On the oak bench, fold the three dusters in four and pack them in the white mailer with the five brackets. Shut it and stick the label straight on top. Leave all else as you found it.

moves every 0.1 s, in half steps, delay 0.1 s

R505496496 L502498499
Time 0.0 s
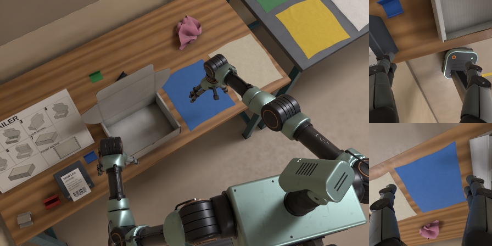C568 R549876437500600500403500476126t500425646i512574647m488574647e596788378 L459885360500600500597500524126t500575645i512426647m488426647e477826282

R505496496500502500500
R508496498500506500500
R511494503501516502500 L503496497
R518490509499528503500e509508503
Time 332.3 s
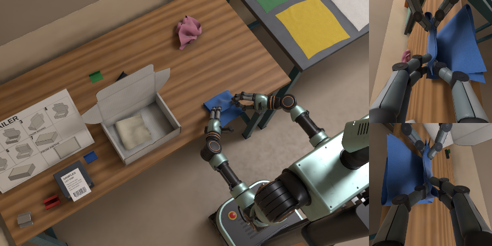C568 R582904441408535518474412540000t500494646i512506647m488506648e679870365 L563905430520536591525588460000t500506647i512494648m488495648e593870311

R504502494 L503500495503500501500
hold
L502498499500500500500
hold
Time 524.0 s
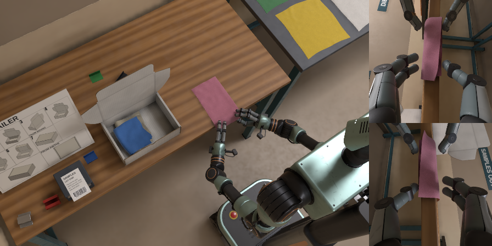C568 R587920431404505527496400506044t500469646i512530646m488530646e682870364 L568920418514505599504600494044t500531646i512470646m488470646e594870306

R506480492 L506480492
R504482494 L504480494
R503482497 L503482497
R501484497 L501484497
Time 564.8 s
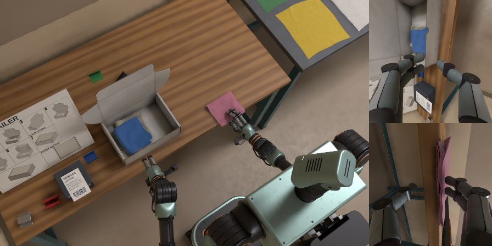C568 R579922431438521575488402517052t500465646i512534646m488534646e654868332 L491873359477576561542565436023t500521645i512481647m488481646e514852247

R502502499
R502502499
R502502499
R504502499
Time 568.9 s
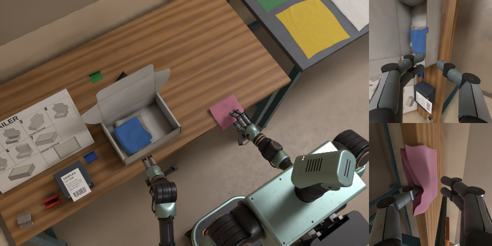C568 R581913427438525575486403521034t500475646i512525647m488525647e657865323 L491873359477576561542565436023t500521645i512481647m488481646e514852247

R502500499492500496500t500504500i500496500m500495500
R501500502494500496500t500507498i500495499m500495499
R501500502494500496500t500500501i500500501m500499501
R501500502492500496500t500504499i500497499m500497499
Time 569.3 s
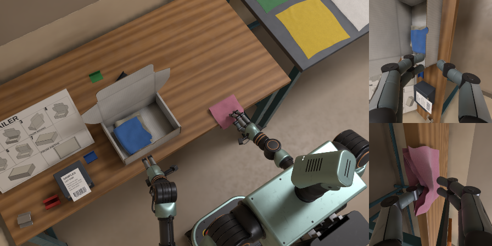C568 R581913427439530573483405525021t500481645i512519646m488519646e657865323 L491873359477576561542565436023t500521645i512481647m488481646e514852247

R500500500492500496500t500498501i500500501m500500501
R500500500492500494500
R500502500489500493500t500498501
R503504501487500492500
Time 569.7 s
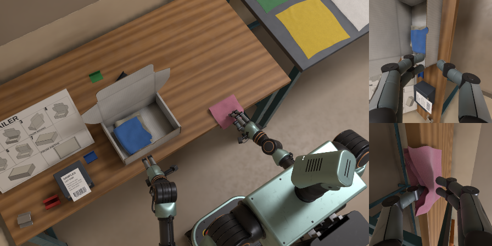C568 R581914427440536571480407530019t500482645i512518647m488518647e657865323 L491873359477576561542565436023t500521645i512481647m488481646e514852247

R503504501484500490500
R501504502482500489500
R501504502481502487500
R501504502483502487500
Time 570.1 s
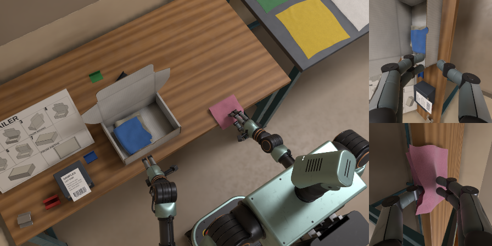C568 R581915427443548567473412540021t500481646i512518647m488518647e656866324 L491873359477576561542565436023t500521645i512481647m488481646e514852247

R503502501483500487500
R503502501482500489500
R501500502482500489500
R501500502484500490500
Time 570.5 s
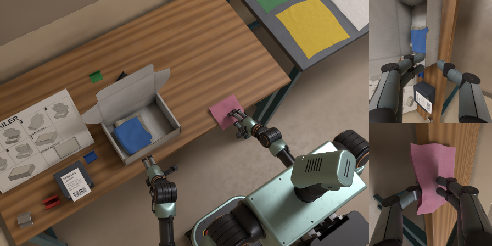C568 R581916428448561560466421551021t500481646i512518647m488518647e653867326 L491873359477576561542565436023t500521645i512481647m488481646e514852247

R500498500491500492500
hold
hold
hold
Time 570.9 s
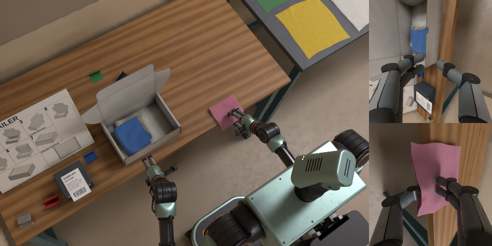C568 R581917428452568556462427557021t500481646i512518647m488518647e651867328 L491873359477576561542564436023t500521645i512481647m488481646e514852247

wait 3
R502500499
R502502499
hold
R502502499
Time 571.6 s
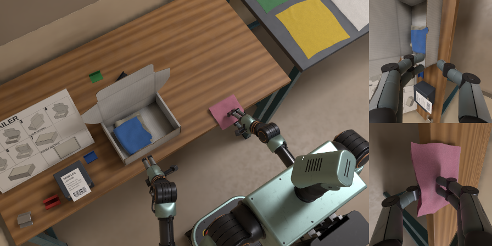C568 R581917428452568556462427557021t500481646i512518647m488518647e651867328 L491873359477576561542565436023t500521645i512481647m488481646e514852247

Rm500500499
hold
R502500499498500501500m500499499
hold
hold
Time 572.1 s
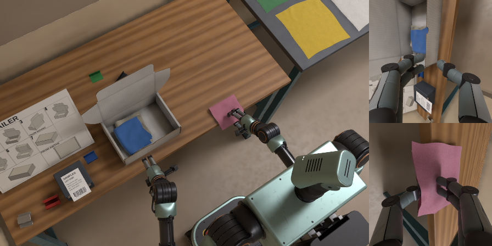C568 R581917428452568555463427557021t500481646i512518647m488519646e651867328 L491873359477576561542565436023t500521645i512481647m488481646e514852247

Rt500496500i500504499m500502500
R503504497t500488500i500514499m500512500
R505506496t500484500i500518499m500519499
R504504494i500513500m500520499
R504502494m500509500
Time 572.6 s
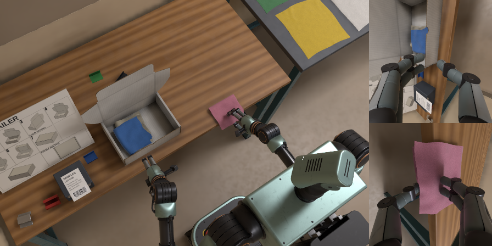C568 R582918427452568555462427557047t500468646i512531646m488532646e652867328 L491873359477576561542565436023t500521645i512481647m488481646e514852247

R504504494m500501501
R505506496m500497501
R504506499
R502506499m500498500
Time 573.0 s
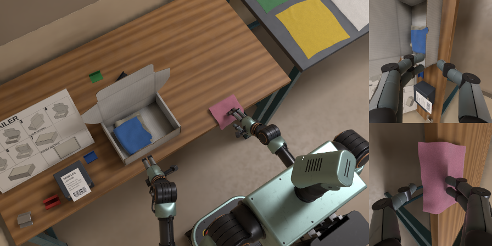C568 R582919426452568555462427557055t500464646i512535646m488537647e652867328 L491873359477576561542565436023t500521645i512481647m488481646e514852247

R500506500
R500506500
R501506502
R501504502
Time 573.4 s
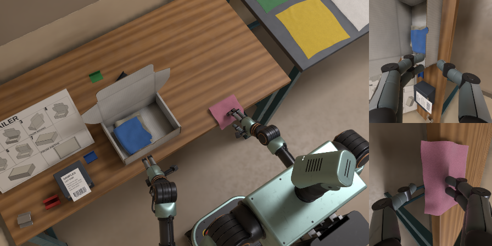C568 R582920426451568555463427557055t500464646i512535646m488536647e652867328 L491873359477576561542565436023t500521645i512481647m488481646e514852247

R499504504m500498500
R497502505
R497502505m500497500
R497502505
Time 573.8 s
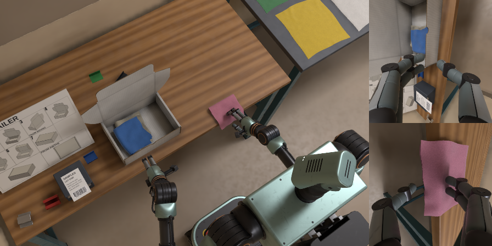C568 R582920427451567556463426557055t500464646i512535646m488536646e652868329 L491873358477576561542565436023t500521645i512481647m488481646e514852247

R497502505
R497502505
R498502507i500499501
R498502507
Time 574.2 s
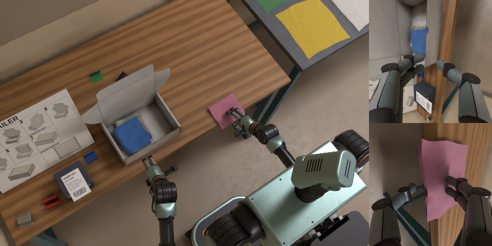C568 R581920428451567556463426557055t500464646i512535646m488536646e651868330 L491873359477576561542565436023t500521645i512481647m488481646e514852247

R497502505m500497501
R499502504
Rm500496501
Rm500496500
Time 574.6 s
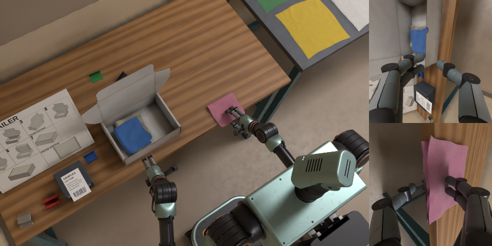C568 R580920429451567556463426557055t500464646i512535647m488536647e651868331 L491873359477576561542565436023t500521645i512481647m488481646e514852247

hold
Ri500499499
R500502500t500504500i500495499m500493499
R501498502492498496500t500512500i500487500m500487500
R499492503487498492500t500512500i500488500m500487500
R501492502487500492500t500513500i500487500m500501500
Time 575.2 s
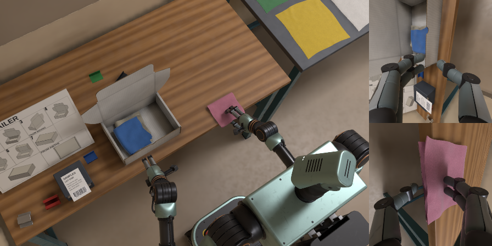C568 R580919430452569554462428558043t500471646i512530647m488532647e651868332 L491873359477576561542565436023t500521645i512481647m488481646e514852247

R500496500487500492500t500503499i500496499m500496499
R502496499487500492500t500509497i500490497m500489497
R502494499484500490500t500502500i500497499m500490500
R502494499481500487500t500504499i500495499m500497499
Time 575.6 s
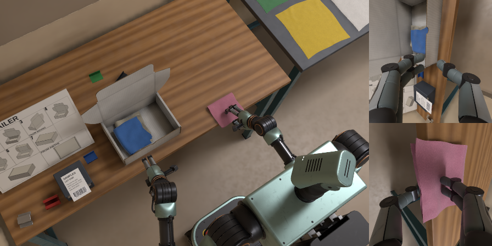C568 R580918430456576548458436564028t500481644i512524647m488526646e648869335 L491873359477576561542565436023t500521645i512481647m488481646e514852247

R502498499480500485500t500510497i500490498m500492498
R502498499479500486500t500519492i500483495m500485495
R501498497479500488500t500518492i500482494m500484495
R503504497489500493500t500510496i500487496m500488497
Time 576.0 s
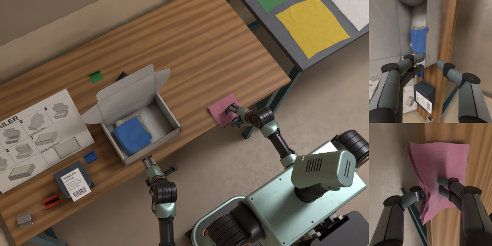C568 R580916430464586536453450572010t500491641i512517645m488520644e644870342 L491873358477576561542565436023t500521645i512481647m488481646e514852247

R504508499503500501500t500504500i500493499m500494500
R504508499510500505500t500498503i500498501m500499501
R504506499510500505500t500499502i500496500m500498500
R503504501506500504500t500501501i500494499m500496499
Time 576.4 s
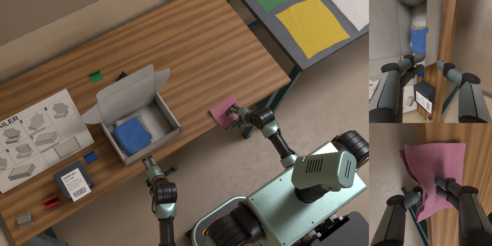C568 R580916429462584539454446570006t500494641i512515645m488518645e644870340 L491873358477576561542565436023t500521645i512481647m488481646e514852247

Rt500498502i500497500m500499500
Rt500497502i500498500
Ri500499500
Rt500498502m500501501
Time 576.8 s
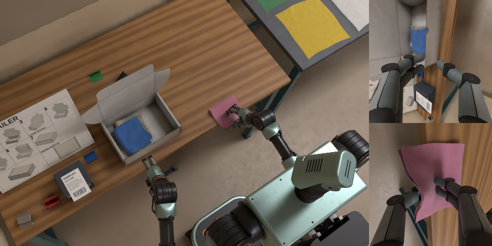C568 R580916429460582541455444569008t500491643i512514646m488517645e645870339 L491873358477576561542565436023t500521645i512481647m488481646e514852247

Rt500498501i500500501
R502502499502500499500t500498501m500502501
R503502497511500507500
R504502494521500512500
R506500494526500517500
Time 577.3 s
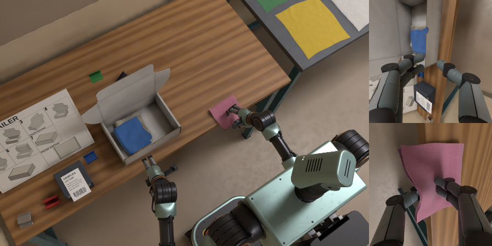C568 R580916429458579545456439566012t500488645i512515647m488519646e647869335 L491873359477576561542564436023t500521645i512481647m488481646e514852248

R508496491527500518500
R508496491527500518500
R506496492527500518500
R506500494527500518500t500493501i500504500m500499501
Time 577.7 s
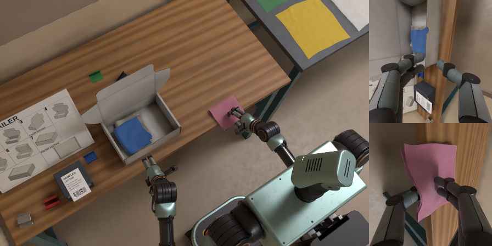C568 R581915428449563559465423553012t500488645i512514647m488519646e653867326 L491873359477576561542565436023t500521645i512481647m488481646e514852248

R504500494527500518500
R503500497521500514500i500503500
Rm500499500
R502498499
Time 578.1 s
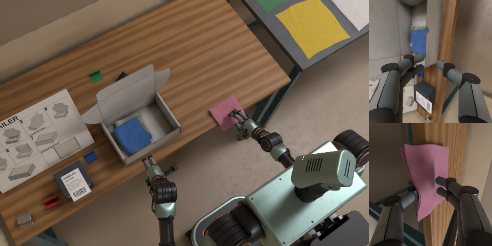C568 R581915427444548567473412540020t500482646i512518647m488519647e655866324 L491873359477576561542565436023t500521645i512481647m488481646e514852248

hold
Rt500506500i500495500m500494500
hold
Rt500506500i500495500m500494500
Rt500506500i500495500m500494500
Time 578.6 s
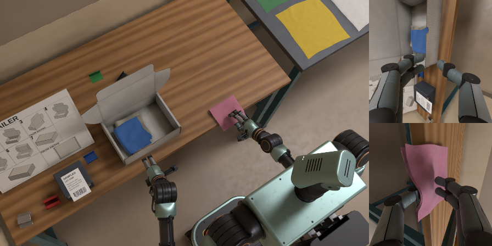C568 R581915427443547568474412539013t500485646i512515647m488515647e656866323 L491873359477576561542565436023t500521645i512481647m488481646e514852247

Rt500506500i500495500m500494500
Rt500506500i500495500m500494500
Rt500506500i500494500m500494500
R502500499t500507499i500494499m500493499
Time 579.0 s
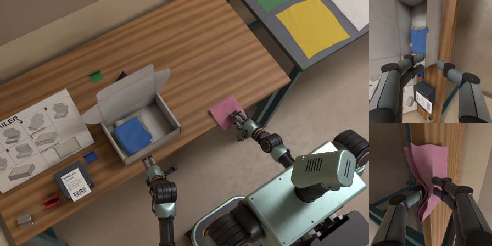C568 R581915427443547568474412539002t500491646i512510647m488509648e656866323 L491873359477576561542565436023t500521645i512481647m488481646e514852247

Rt500503499i500492499m500491499
Ri500494498m500495498
Rt500511495i500491496m500490495
Rt500520490i500486493m500485492
Rt500527485i500480490m500479489
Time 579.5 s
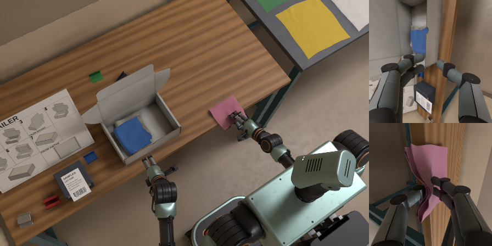C568 R581915427443547568474412539000t500491647i512508648m488508648e656866323 L491873359477576561542565436023t500521645i512481647m488481646e514852247

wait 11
R501504502
hold
hold
hold
R502496499500496500500
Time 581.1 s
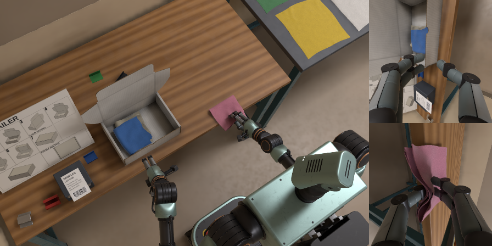C568 R581915427443547568474412539000t500493647i512508648m488508648e656866324 L491873358477576561542565436023t500521645i512481647m488481646e514852247

R502488499503492501500
R501474497504486505500
R501458496506482506500
R499444496506474506500
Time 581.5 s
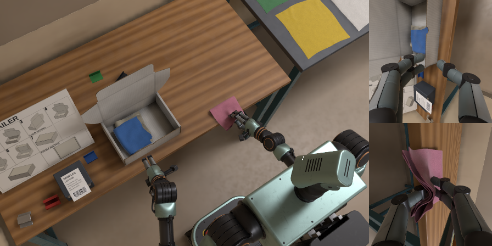C568 R581911427437544564473410535000t500494646i512508648m488507648e658866324 L491873359477576561542564436023t500521645i512481647m488481646e514852247

R494438496506470504500
R489434497504468505500
R485432499503468503500
R481434500501468504500
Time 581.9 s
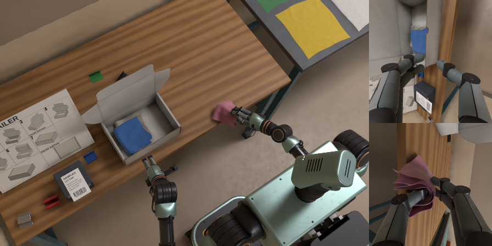C568 R578896426422540549469408525000t500494646i512508648m488507648e669866333 L491873359477576561542565436023t500521645i512481647m488481646e514852247

R479438501501470504500
R477444501501468502500
R475450500501468497500
R475456500502468493500
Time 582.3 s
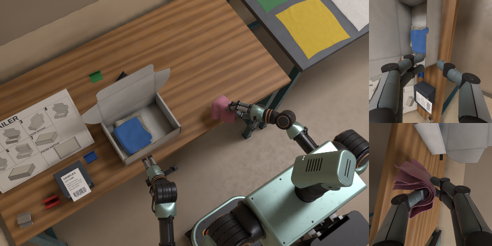C568 R573885426413539530464408517000t500494646i512507647m488507648e673867345 L491873359477576561542565436023t500521645i512481647m488481646e514852247

R475458500501468489500
R473458501500468487500
R470460499498468486500
R468462500498468486500
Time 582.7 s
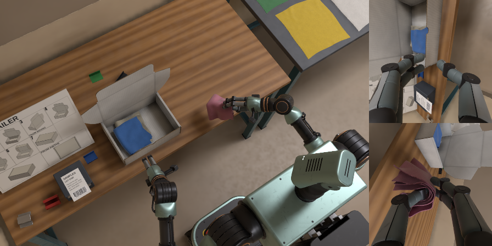C568 R568878425412546513455411508000t500494646i512507647m488507648e669868356 L491873359477576561542565436023t500521645i512481647m488481646e514852247

R468464500500468487500
R468466500500468487500
R466466500500468487500
R463468502499466485500
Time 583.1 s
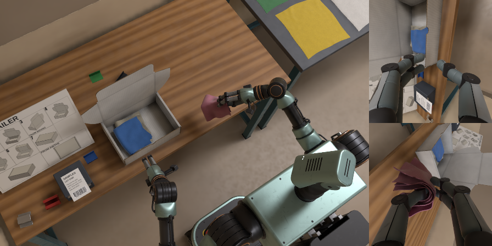C568 R561871425416554492446416497000t500494646i512507647m488507648e657868368 L491873359477576561542565436023t500521645i512481647m488481646e514852247

R461472502499466485500
R460476500500468487500
R460478500500468487500
R462484500500472487500
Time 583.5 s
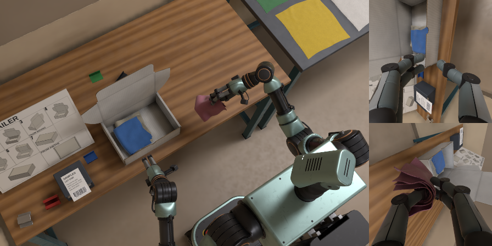C568 R552866425426562473440421484000t500494646i512507647m488507648e639864380 L491873359477576561542564436023t500521645i512481647m488481646e514852247

R466486500501476489500
R479492499499482492500
R487494500501488496500
R496496499
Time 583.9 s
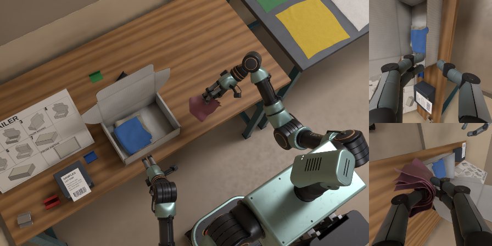C568 R546864425436566461438426474000t500494646i512507647m488507648e624857387 L491873359477576561542565436023t500521645i512481647m488481646e514852247

hold
hold
hold
hold
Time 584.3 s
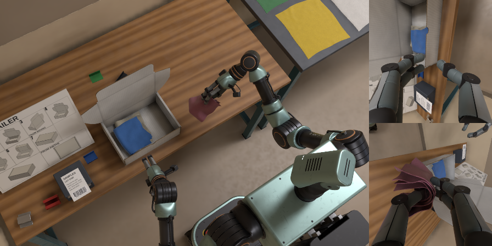C568 R546864425436567461439426473000t500494646i512507647m488507648e623856387 L491873359477576561542565436023t500521645i512481647m488481646e514852247

R504500501
hold
hold
hold
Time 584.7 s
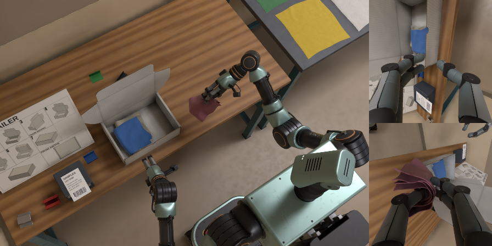C568 R546864425436567461439426473000t500494646i512507647m488507648e624856387 L491873359477576561542564436023t500521645i512481647m488481646e514852247

hold
B502506500
B505516500
B509528499
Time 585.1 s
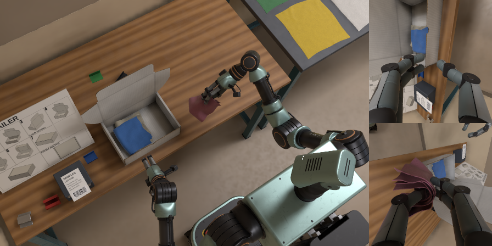C568 R545864425436566461439425473000t500494646i512507647m488507648e623856387 L490873359477576561541565436023t500521645i512481647m488481646e513852247

B513538499
B516548499
B519556499
B520560499
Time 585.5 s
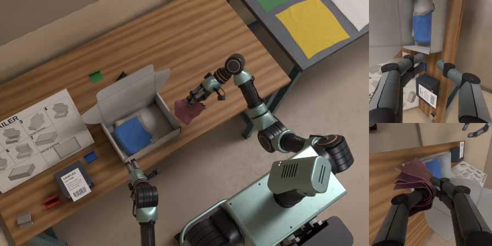C568 R524864420436567462439426474000t500494646i512507647m488507648e602856381 L469873353477576561542564436023t500521645i512481647m488481646e492852242

B521564499
B521563499
B521563499
B519558499
